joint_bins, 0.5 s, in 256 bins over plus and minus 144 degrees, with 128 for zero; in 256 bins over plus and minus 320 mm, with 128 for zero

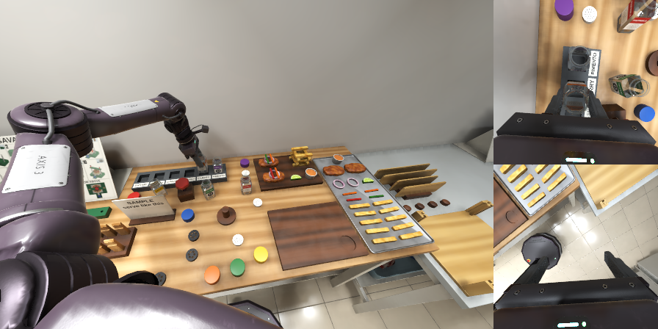R joints 7 130 -15 105 -72 37 103, 362 -506 269, 0 0 -100, 0 -100 0, 110. L joints 105 55 -123 67 -64 27 45, 576 416 100, 12 -22 -97, -88 -48 0, 43. Torso joints 766. Base. Head 20 44. Camera 132 28 620, 67 25 -70, 34 -94 0

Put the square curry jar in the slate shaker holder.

128 128 128 128 128 128 128 255 128 128 128 128 128 128 128 87 128 128 128 128 128 128
